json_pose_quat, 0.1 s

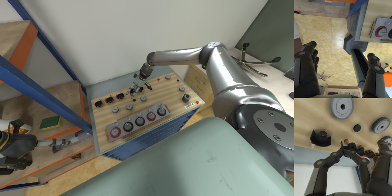R 637 -176 943, 24 34 -91, -61 78 13, 0, tips 0 -7 144, 23 89 139, 0 6 146, -23 88 139. L 348 314 1105, 0 0 -100, 0 -100 0, 126, tips 0 76 145, 23 -74 147, 0 -74 147, -23 -74 147. Base. Camera 122 -30 1550, 52 -25 -81, -43 -90 0
{"right": {"position": [0.637, -0.176, 0.943], "rotation": [0.174, -0.307, 0.927, 0.127], "gripper": 0.000, "thumb": [0.000, -0.007, 0.144], "index": [0.023, 0.089, 0.139], "middle": [0.000, 0.006, 0.146], "ring": [-0.023, 0.088, 0.139]}, "left": {"position": [0.348, 0.314, 1.105], "rotation": [0.000, 1.000, 0.000, -0.002], "gripper": 0.126, "thumb": [0.000, 0.076, 0.145], "index": [0.023, -0.074, 0.147], "middle": [0.000, -0.074, 0.147], "ring": [-0.023, -0.074, 0.147]}, "base": [0.000, 0.000, 0.000]}

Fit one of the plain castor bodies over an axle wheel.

{"right": {"position": [0.593, -0.201, 0.958], "rotation": [0.176, -0.307, 0.926, 0.130], "thumb": [0.000, 0.016, 0.129], "index": [0.023, 0.082, 0.143], "middle": [0.000, -0.029, 0.121], "ring": [-0.023, 0.081, 0.143]}, "left": {"position": [0.347, 0.313, 1.105], "rotation": [0.000, 1.000, 0.000, -0.001]}}
